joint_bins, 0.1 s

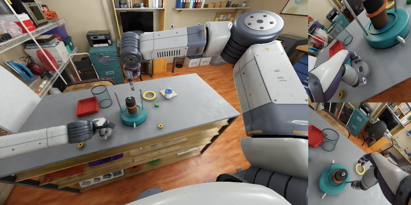R joints 116 22 -106 97 77 -70 77, 591 -25 258, 0 0 -100, 100 4 0, 67, tips 15 6 124, 24 87 125, 6 87 125, -10 40 66, -21 39 60. L joints 85 52 -109 127 35 -68 88, 479 164 39, -1 0 -100, -100 4 1, 52, tips 15 -13 124, 24 -80 126, 6 -81 125, -10 -42 56, -22 -42 51. Torso joints 673. Base. Camera 128 -22 567, 68 -18 -71, -26 -97 0

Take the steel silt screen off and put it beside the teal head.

128 125 129 127 128 126 131 178 128 128 128 128 128 128 128 128 128 128 128 128 128 128 128 128 128 128 128 128 128 128 100 128 128 128 128 128 128 128 128 128 128 128 128 128 128 128 128 128 128 128
